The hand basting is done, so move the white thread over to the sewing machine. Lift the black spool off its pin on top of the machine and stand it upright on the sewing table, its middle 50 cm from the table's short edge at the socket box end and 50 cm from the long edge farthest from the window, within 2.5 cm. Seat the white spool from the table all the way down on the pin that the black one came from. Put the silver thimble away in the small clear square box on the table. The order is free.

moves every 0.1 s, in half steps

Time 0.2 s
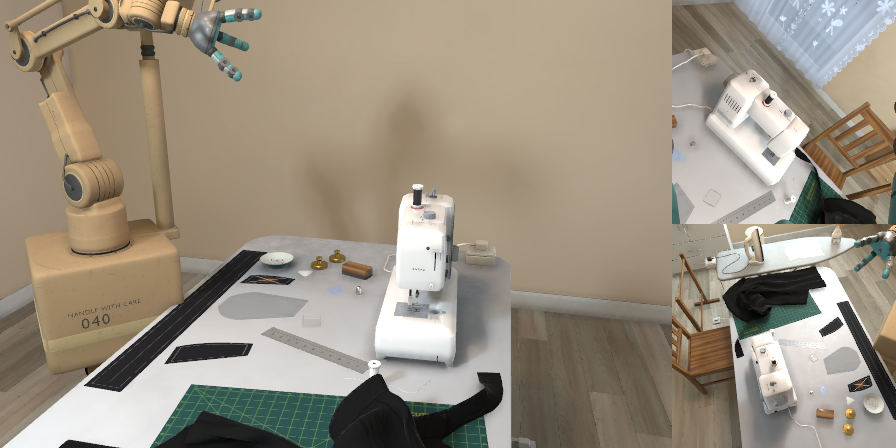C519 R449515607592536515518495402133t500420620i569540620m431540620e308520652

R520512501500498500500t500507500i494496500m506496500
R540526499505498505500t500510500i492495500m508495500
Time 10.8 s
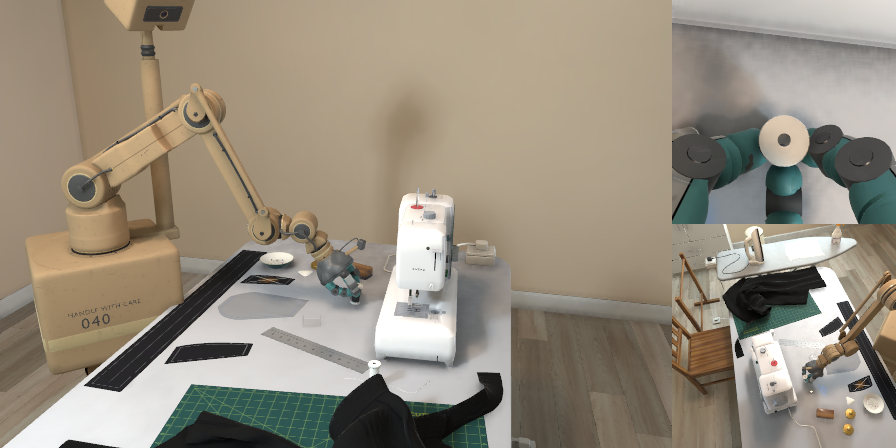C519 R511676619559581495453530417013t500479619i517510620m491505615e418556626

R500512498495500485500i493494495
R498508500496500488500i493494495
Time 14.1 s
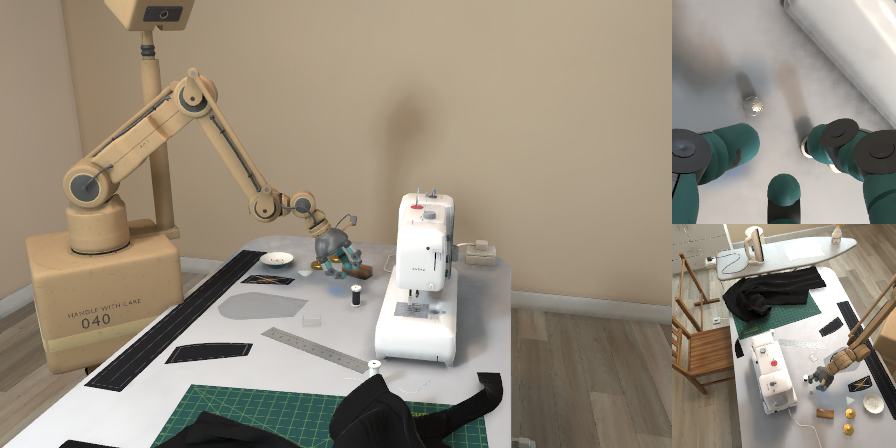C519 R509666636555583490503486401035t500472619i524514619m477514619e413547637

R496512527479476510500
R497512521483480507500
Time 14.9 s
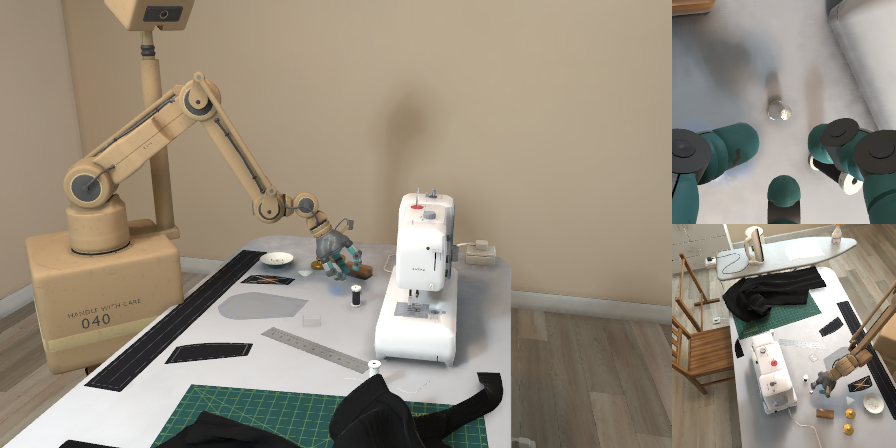C519 R509669640552584487520473406036t500472619i524514619m475514619e414550640

R521510494
R533518492
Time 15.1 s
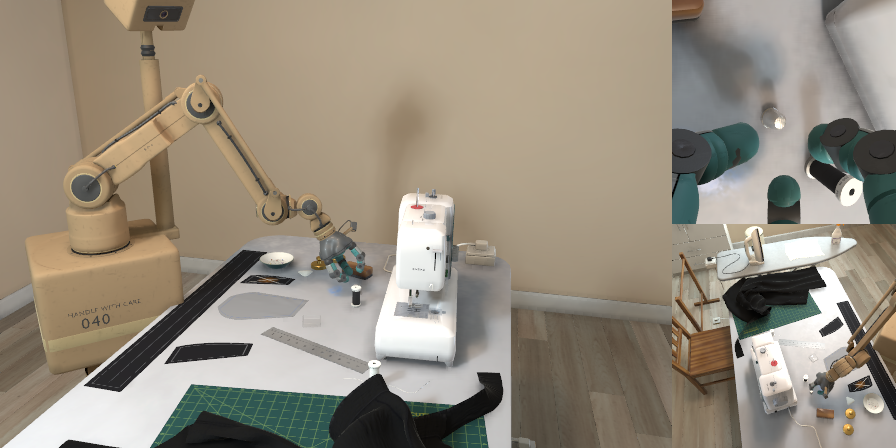C519 R512671640552584487520474406036t500472619i524514619m475514619e416552640

R537524492
R529528493498502500500
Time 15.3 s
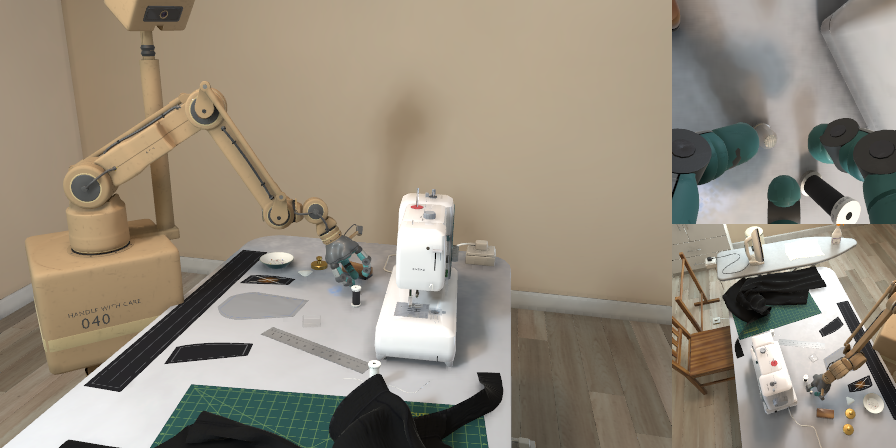C519 R516674639552584487520473406036t500472619i524514619m475514619e418555640

R517530495
R508526499
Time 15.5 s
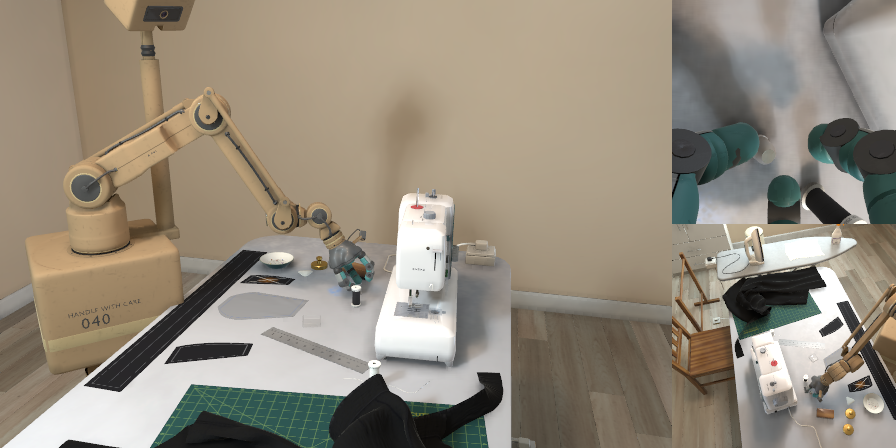C519 R518677638552584486519473406036t500472619i524514619m475514619e420559640

R504520499
R502512500
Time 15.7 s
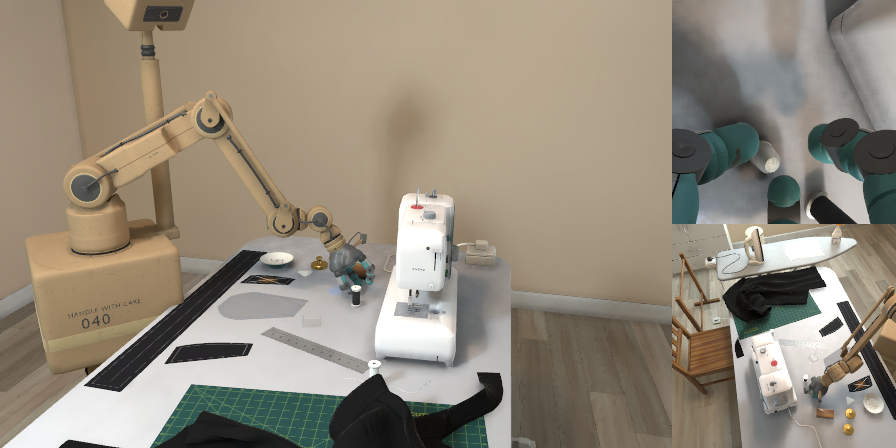C519 R518679638552584486519473406036t500472619i524514619m475514619e421561640

hold
hold
hold
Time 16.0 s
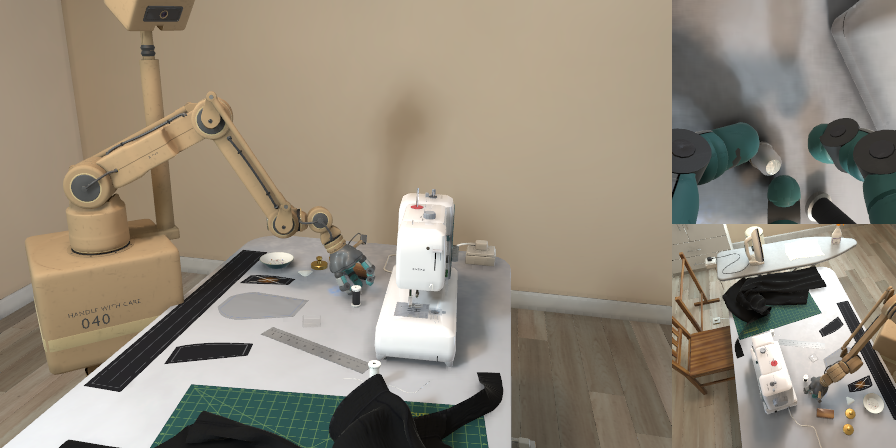C519 R518680638552584486519473406036t500472619i524514619m475514619e422562640

Rt500503500i498499500m503498500
Rt500506500i495497500m506497500
Rt500509500i492495503m509495503
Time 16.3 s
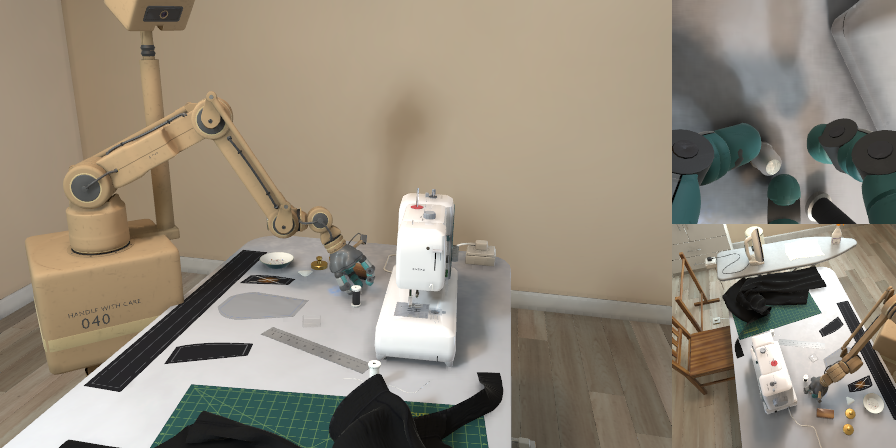C519 R518680638552584486519473406032t500474619i523513619m477513620e422562640

Rt500511500i489494502m511494501
Rt500504499i492496500m508495499
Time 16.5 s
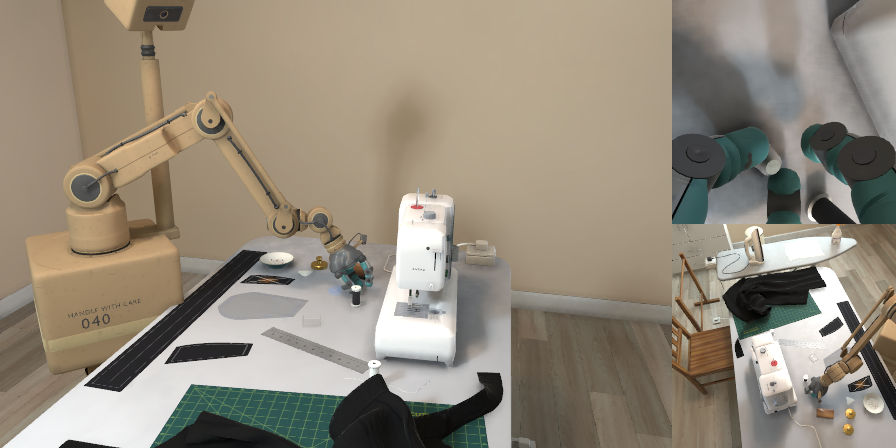C519 R518679638552584486519473406022t500480620i519511623m481511623e422562640

Rt500504498i493496494m509495496
Rt500504497i493496494m509495496
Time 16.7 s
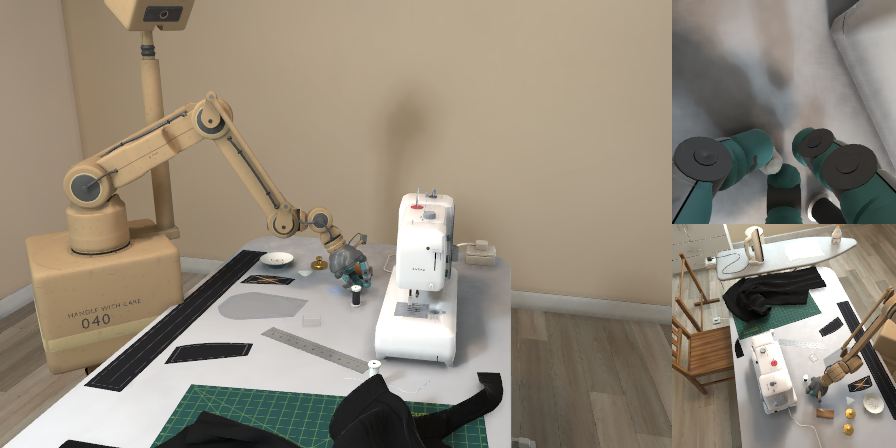C519 R518679638552584486519473406015t500481619i514508621m484509622e422562640

Rt500505497
R500490500
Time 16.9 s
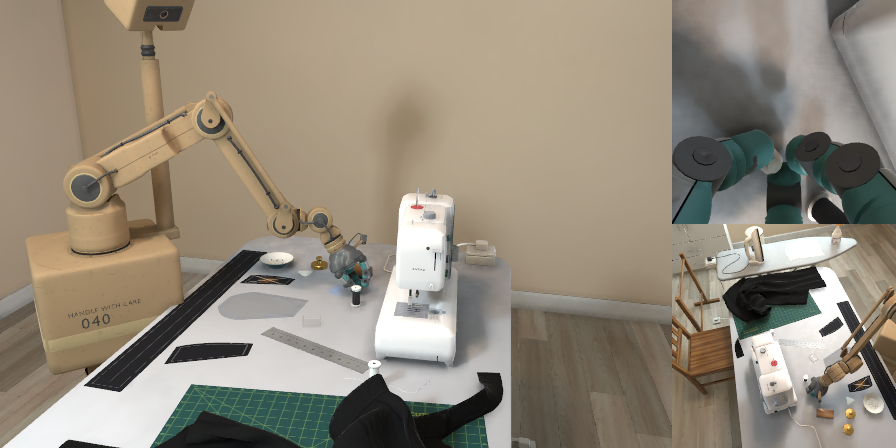C519 R518679638552584486519473406012t500482619i511506617m485509623e422562640

R500476500i499500499
R498468498
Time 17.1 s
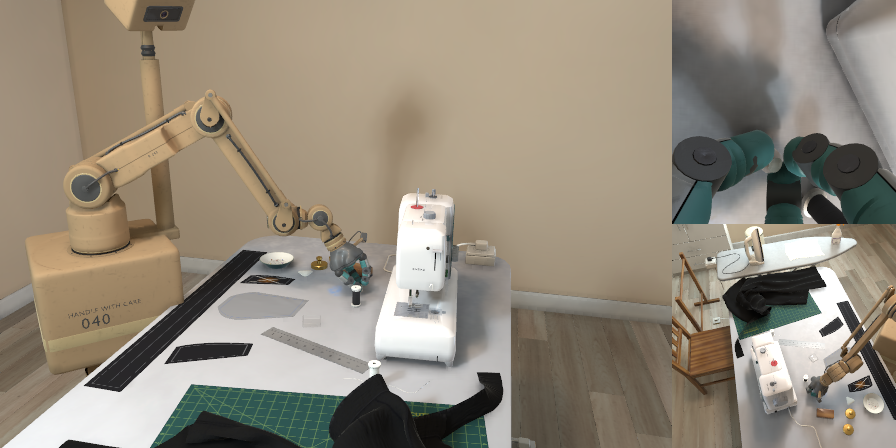C519 R518677638552584486519473406011t500482619i510506617m485509623e421560640

R498466498
R500474500
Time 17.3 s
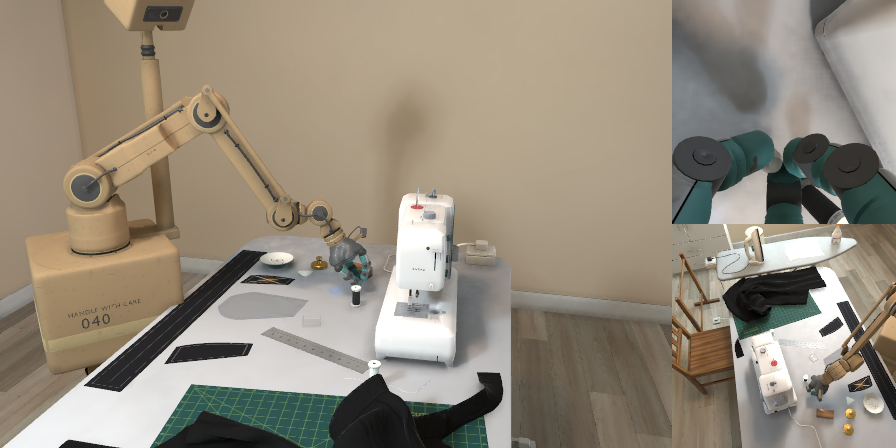C519 R518673638552584486519473406011t500482619i510506616m485509623e419557640

R500488500
R500496500
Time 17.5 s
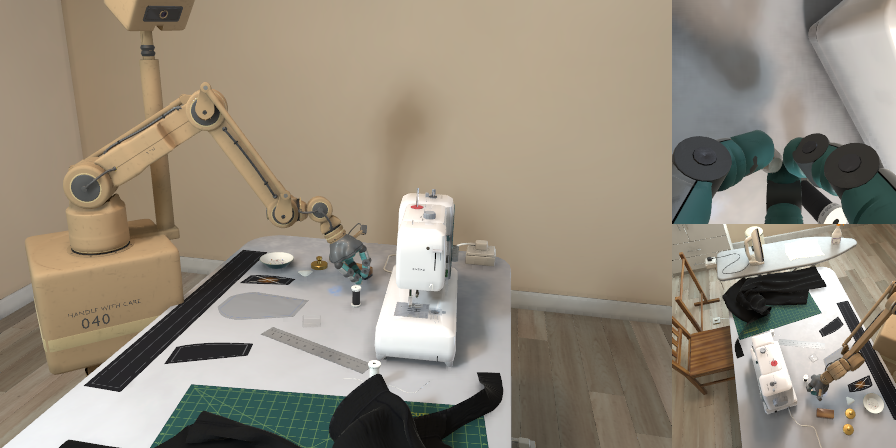C519 R518672638552584486519473406011t500482619i510506616m485509623e418556639

hold
hold
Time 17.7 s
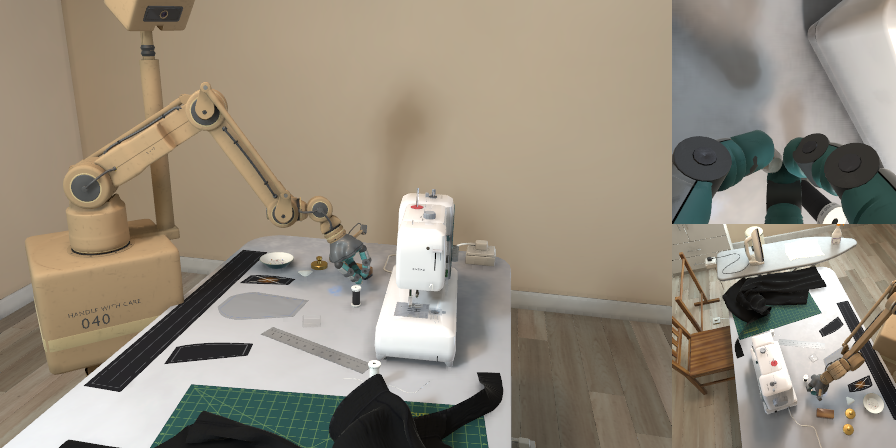C519 R518672638552584486519473406011t500482619i510506616m485509623e418556639

R489490496
R478480488
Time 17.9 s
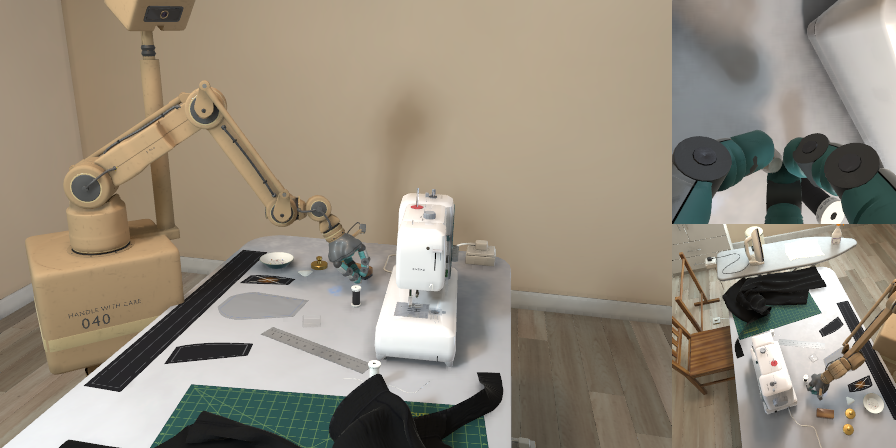C519 R517670638552584486519473406011t500482619i510506616m485509623e418555639

R462474468502504500500m507495495
R451476449502506502500m507494495
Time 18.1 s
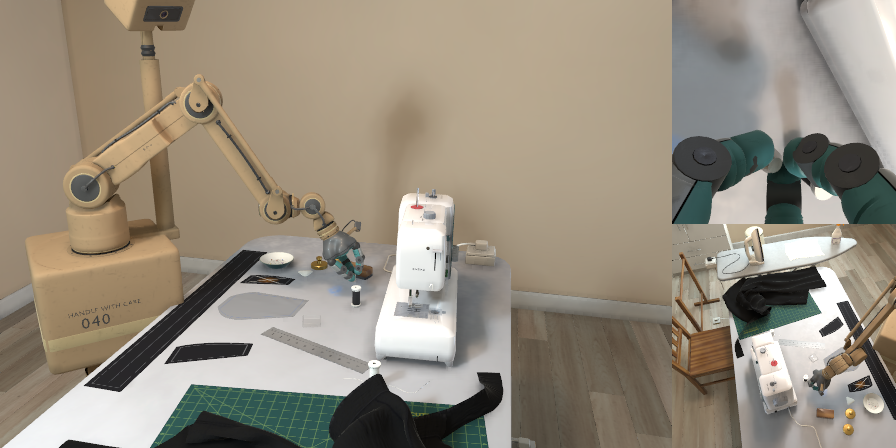C519 R512668633552584486518474405010t500482619i510506616m485509623e416551638

R442482435500508502500m507494496
R441488427500508502500t500503498m507494496
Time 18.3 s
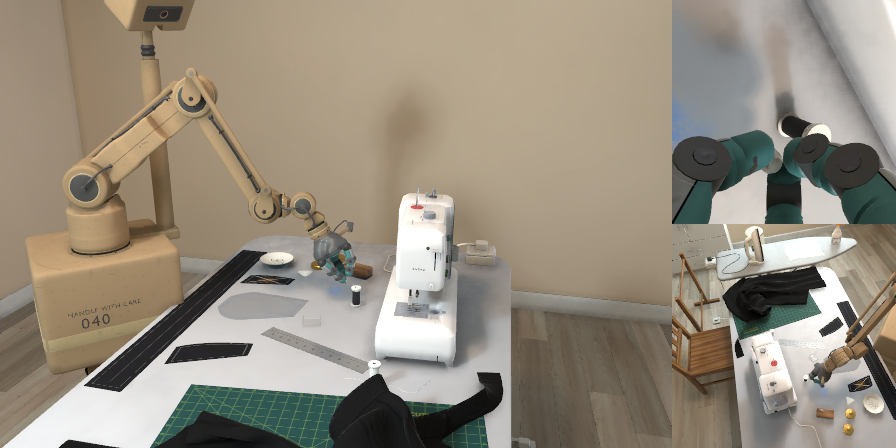C519 R505666626551585485515474405011t500482619i510506616m485509623e413547634

R440494423500508502500t500504498m507494495
R442498420500508502500m507494495
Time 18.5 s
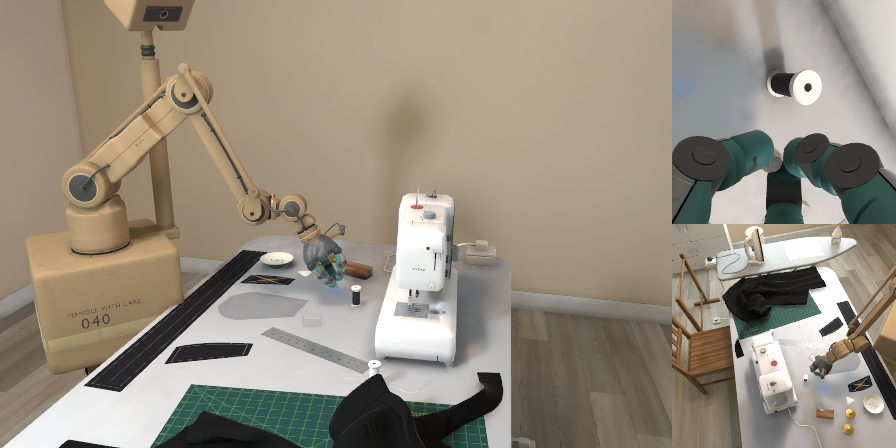C519 R499666617550585484512474404010t500481619i510506616m486508622e410544630

R442502419500508502500m506494496
R444508418500508502500t501504498m506494496
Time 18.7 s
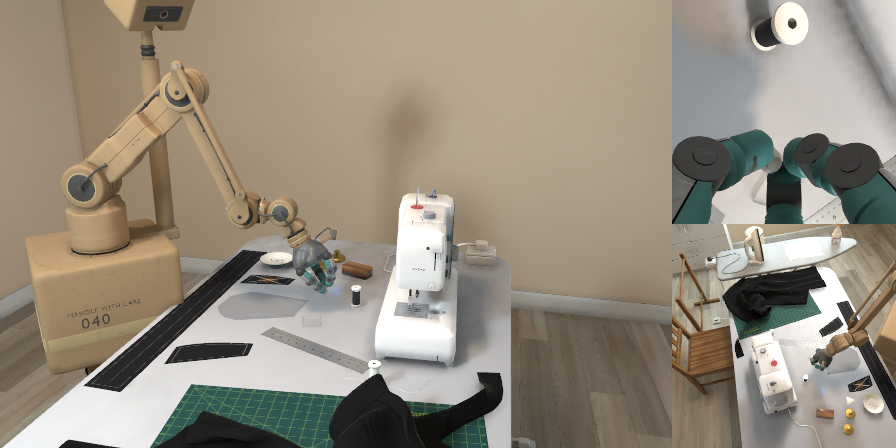C519 R492666608549585483510475404011t500481619i510506616m485509623e409542626

R451510425500508502500m506494496
R459512434500508502500m507494496
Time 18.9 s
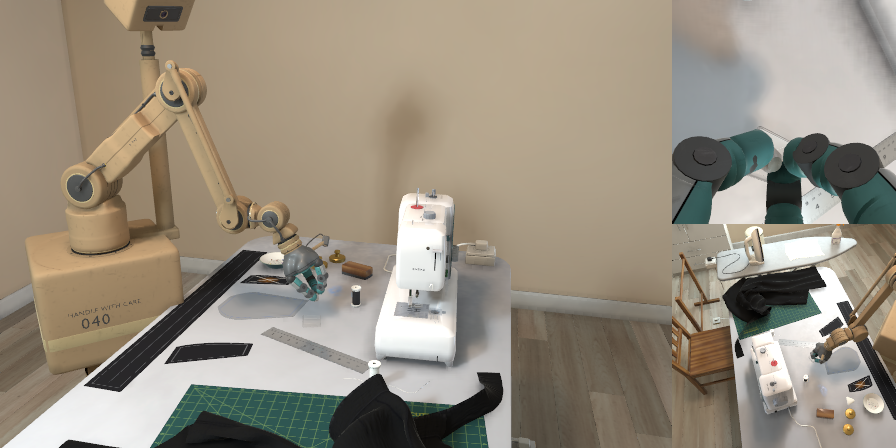C519 R487667600548586481507475403011t500481619i510506616m485508623e407542621

R469514450t501504498m506494496
R483512468t501504498m506494496
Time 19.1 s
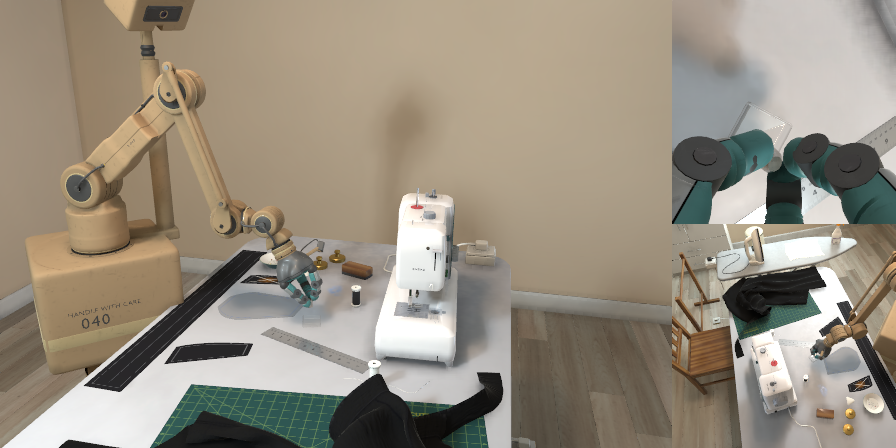C519 R484669595548586481506475403011t500481619i510506616m485508623e407543618

R492506487t501504498m506494496
R497502496t501504498m506494496
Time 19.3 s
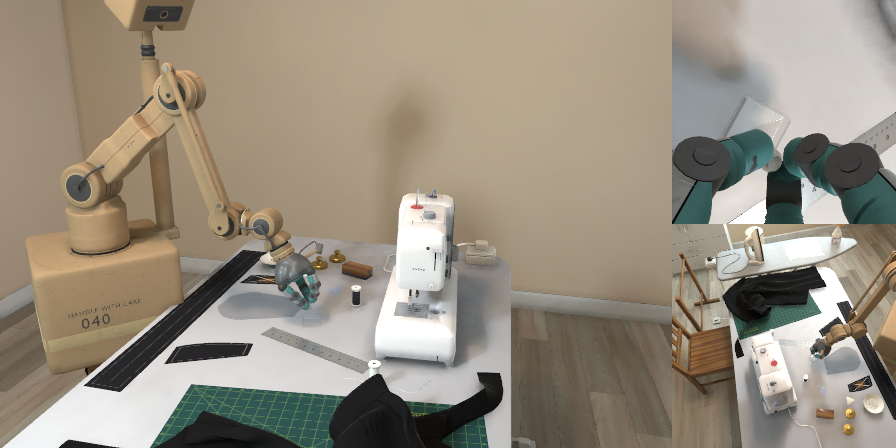C519 R483670594548586481506475403011t500481619i510506616m486508623e407543617

Rt501504498m506493496
Rt501505498m506493496
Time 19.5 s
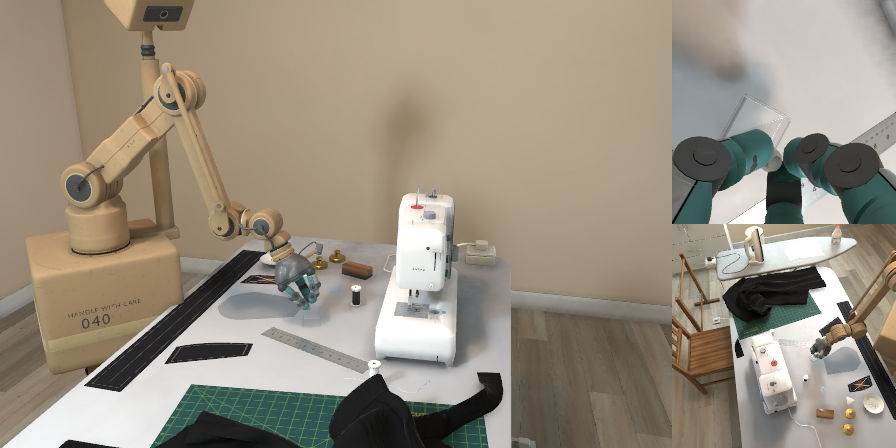C519 R483670594547586481506475403011t500481619i510506616m486508622e408543617

R500500500t501504498m506493496
R506510499t501504497m505493496
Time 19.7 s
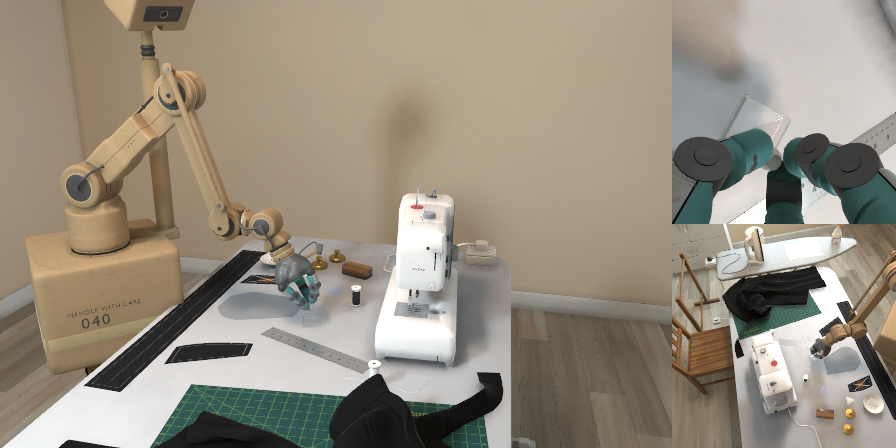C519 R483670594547586481506475403010t500481620i510506616m486508622e408543617

R512522498500502502500t501504497m505493496
R514530498t501504497m504493496
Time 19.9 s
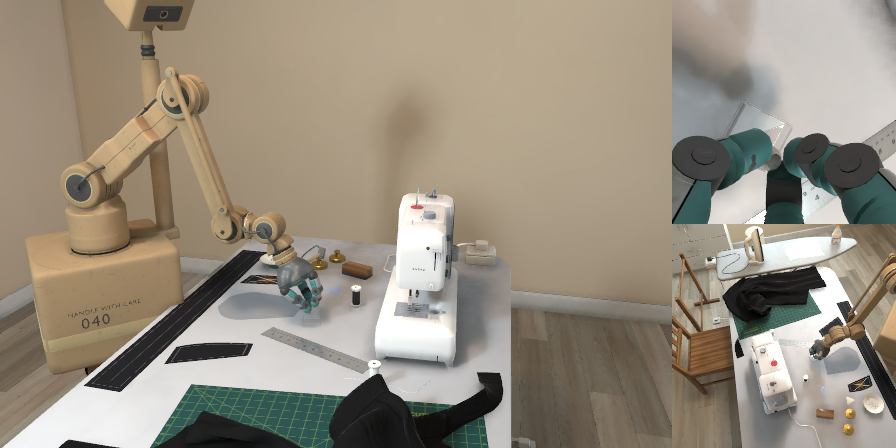C519 R485673594546586480505475403010t500480620i510506616m487507622e409545616

R510530498t501505497m503494497
R506526499t501505498i501501501m501495498
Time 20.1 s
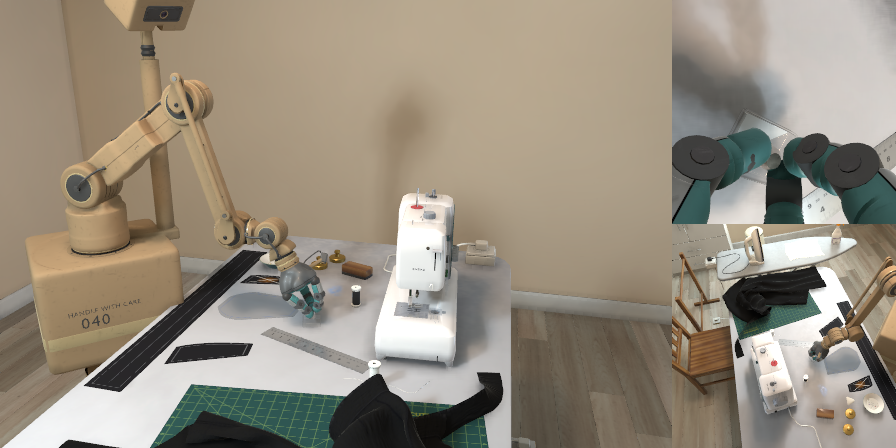C519 R486677594546586480505475403010t500480620i510506616m487507621e412549616

R502522500t501503499i503502503m499498500
Rm499498500
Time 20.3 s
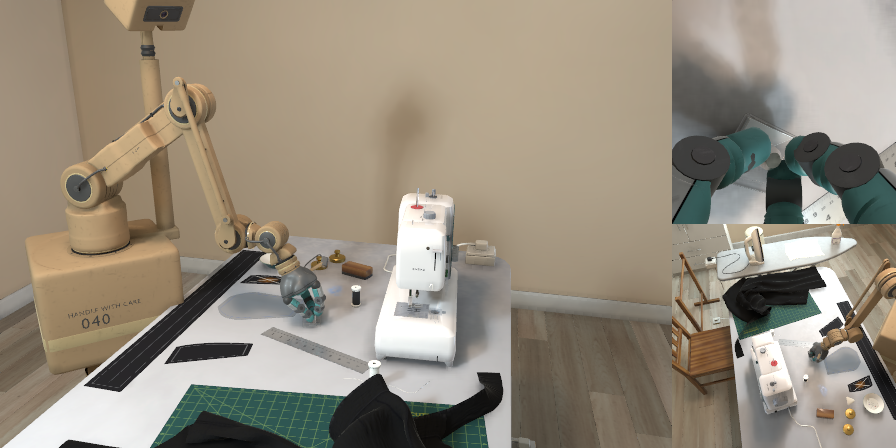C519 R486679594546586480505475403012t500479620i511507618m487508622e413551615

Ri502501501m499499500
Rt500501500i499500499m500499500
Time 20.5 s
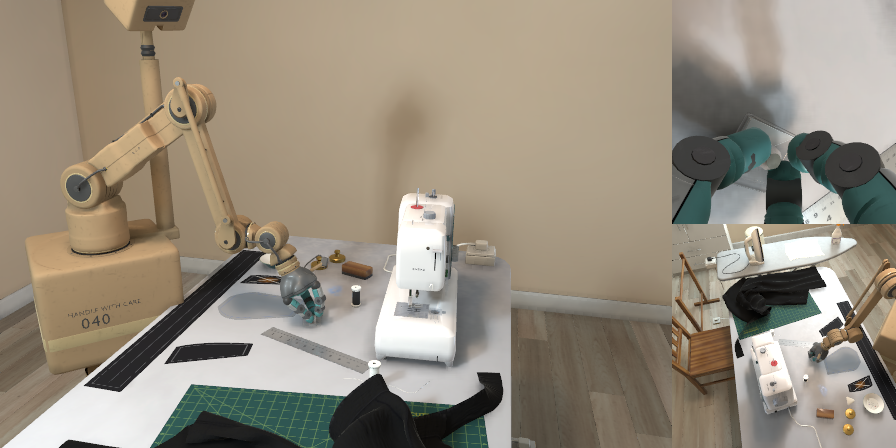C519 R486679594546586480505475403013t500480620i512507619m486508622e414551615

R500500500t500499500i499499497
hold
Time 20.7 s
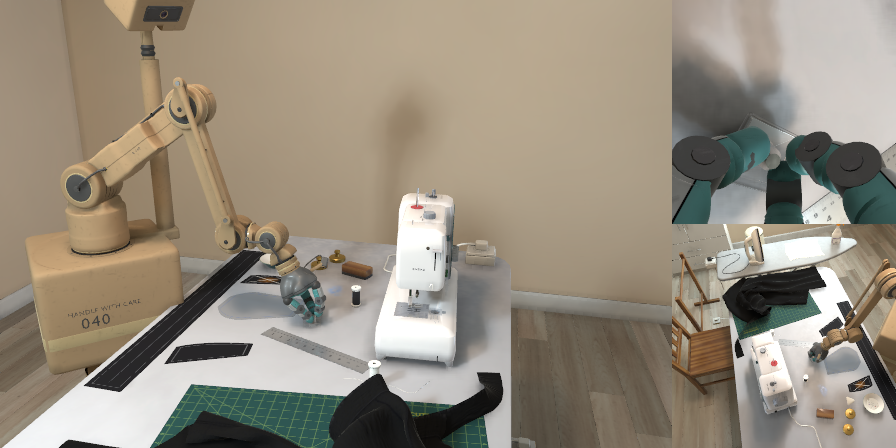C519 R486679594546586480505475403013t500479621i511506617m486508622e414551615

Rt500499499i501501498m499500500
Rt500499499
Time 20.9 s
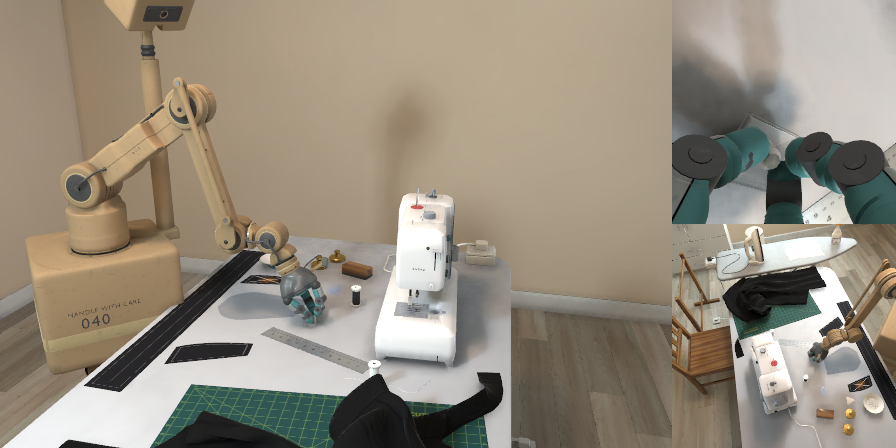C519 R486679594546586480505475403013t500478620i511506615m486508622e414551615

Rt500498500
Rm498501501
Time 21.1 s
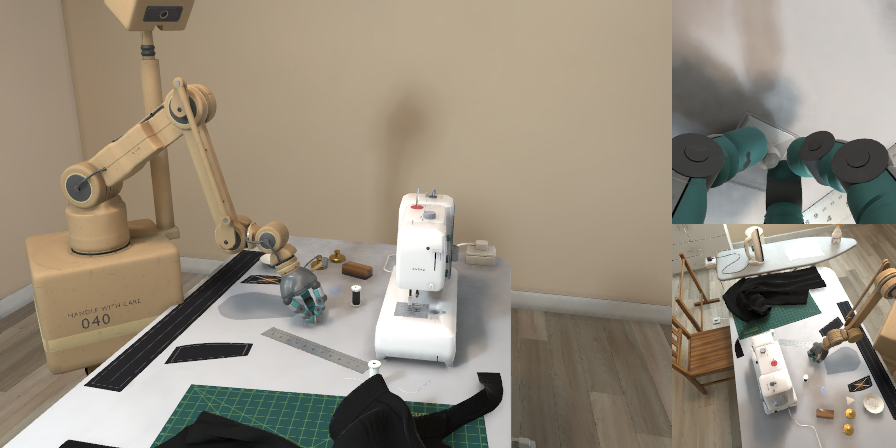C519 R486679594546586480505475403014t500477620i512507615m487507622e414551615

hold
hold
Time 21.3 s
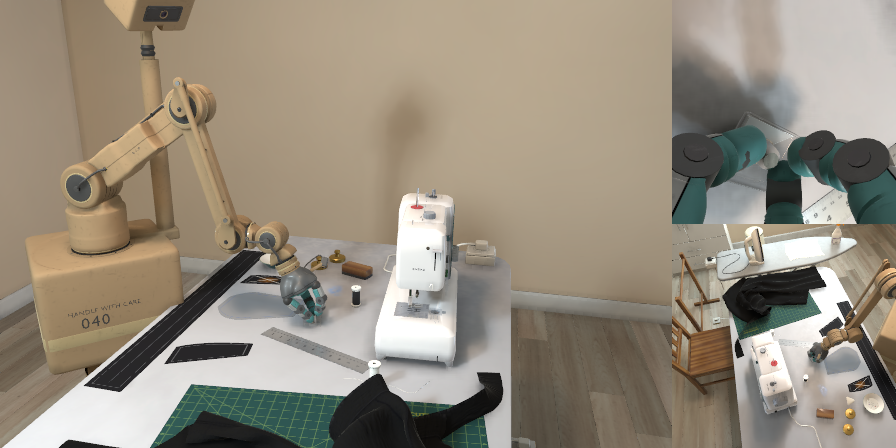C519 R486679594546586480505475403015t500476620i512507615m486508622e414551615

Rm497502501
hold
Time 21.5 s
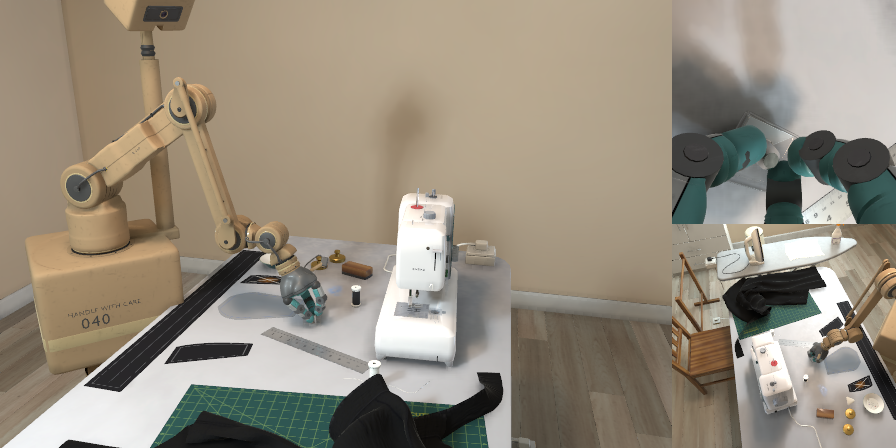C519 R486679594546586480505475403015t500476620i512507615m486508622e414551615

R500496500t500498499i501501500m496502501
R502482498t500494499i506504502m487507497
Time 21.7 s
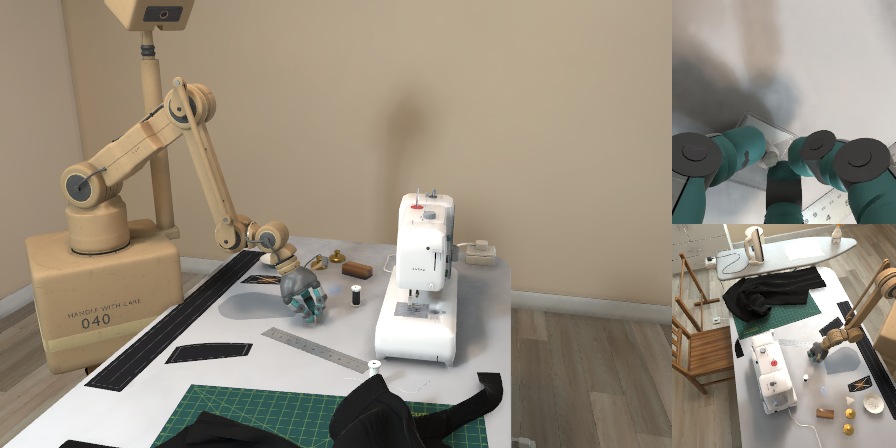C519 R486678594546586480505475403016t500475620i513507615m486508622e413551615

R504468489500502498500t500492499i511507503m485509497
R514462465505514495500t500493500i513507503m487508497
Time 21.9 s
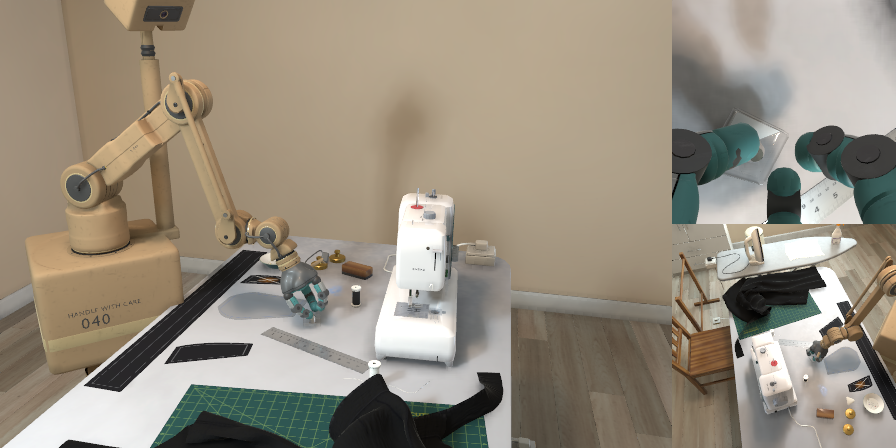C519 R487674592547586480503476403029t500470619i519511617m479512620e412548615

R525464443511524494500i510506503
R531470432515530491500i507504502m495503500
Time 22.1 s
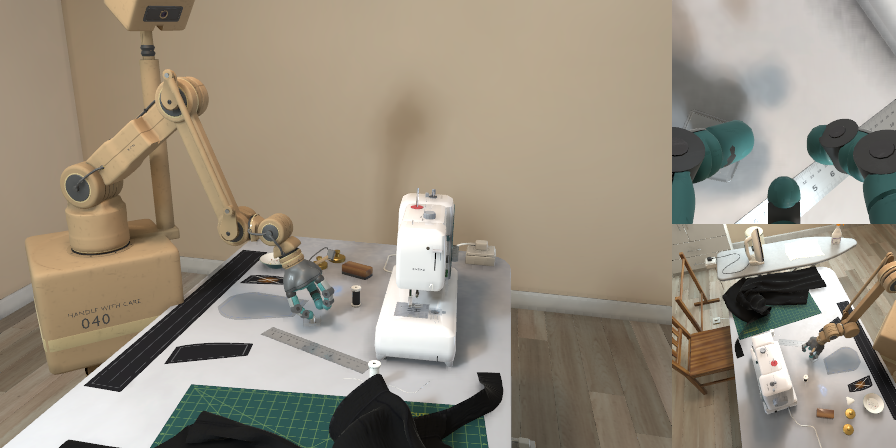C519 R490670584547586479492481402040t500468619i524514619m474515620e409546613

R532472428514532489500
R532474426514534489500
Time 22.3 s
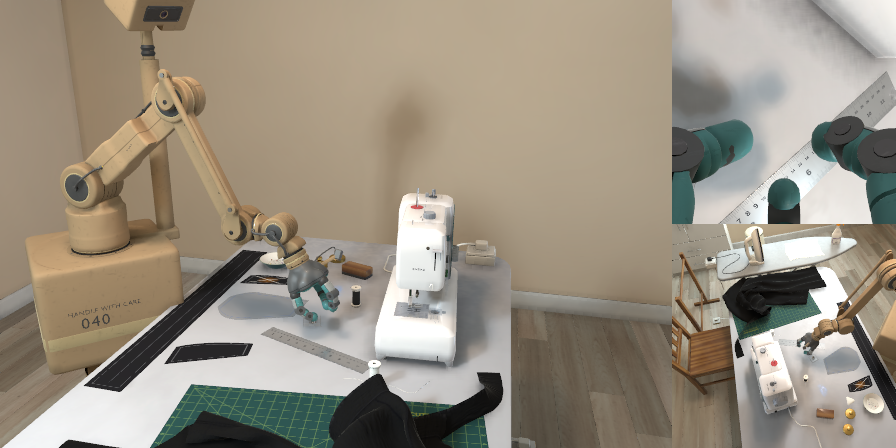C519 R494667576547585478479487403042t500468619i527515619m473516620e408546610

R532478426514534489500
R532480428514532489500
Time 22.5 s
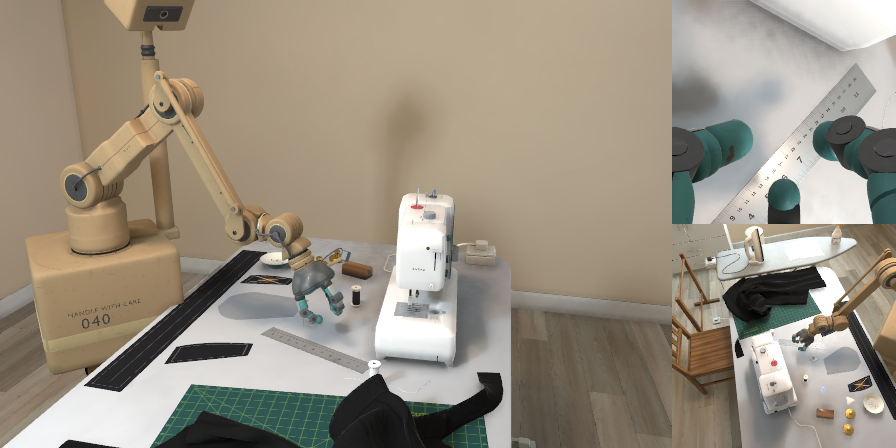C519 R497665568548585477466494406043t500468619i527516619m472516620e408547607

R532480428514532489500
R532482426515532491500
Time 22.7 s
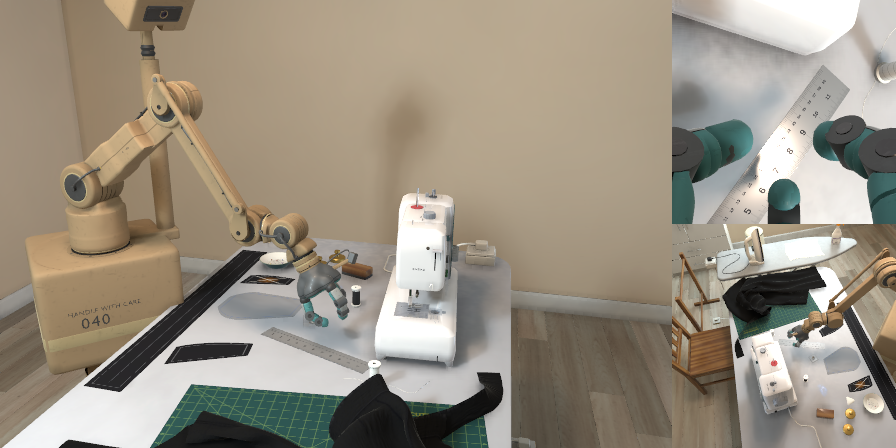C519 R501663560548585476455501411043t500468619i527516619m472516620e407548604

R532484426513532492500
R532484426512532490500
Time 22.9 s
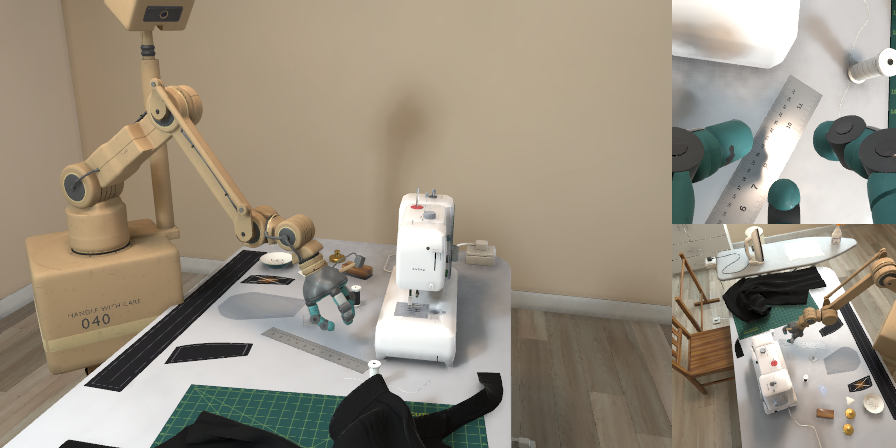C519 R505661551547585475444507417043t500468619i527516619m472516620e408550600

R532486428514532489500
R534488425514534489500t500501500
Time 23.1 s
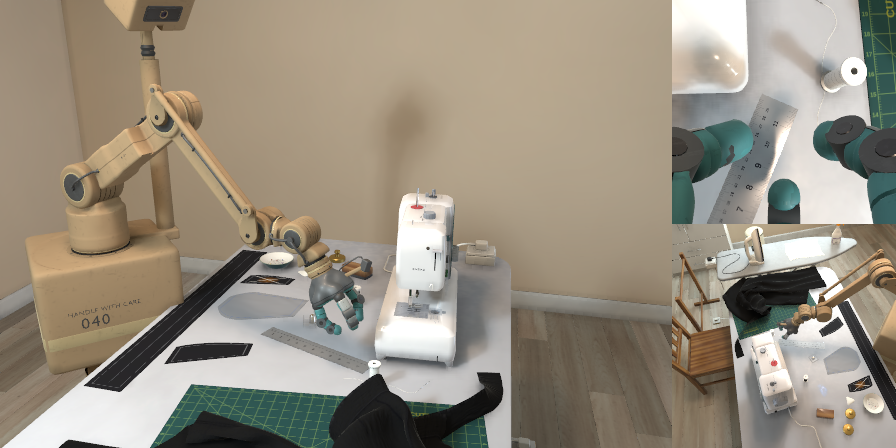C519 R508660543547584474435514426043t500468619i527516619m472516620e408553597

R534492425514534489500
R532498428514532489500
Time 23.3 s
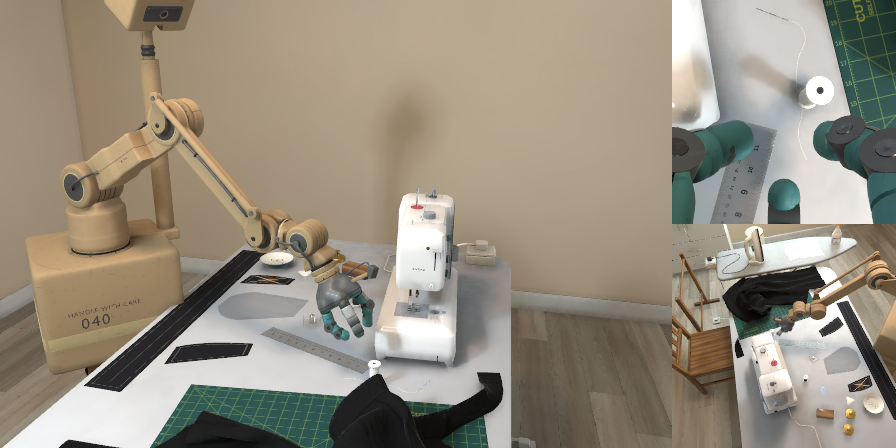C519 R512659535547584473426521436043t500468619i527516619m472516620e409557594

R529502430513530492500
R522512450507520495500
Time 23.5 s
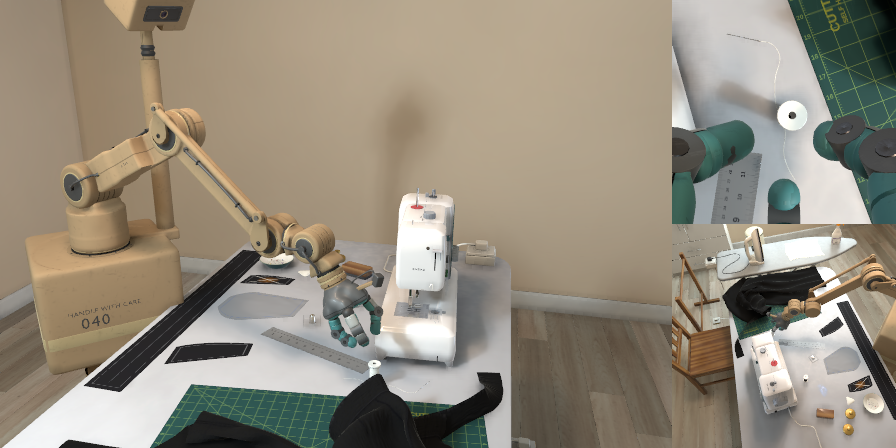C519 R515660527546584472420525445043t500468619i527516619m472516620e411562591

R513516471503512495500
R506510489
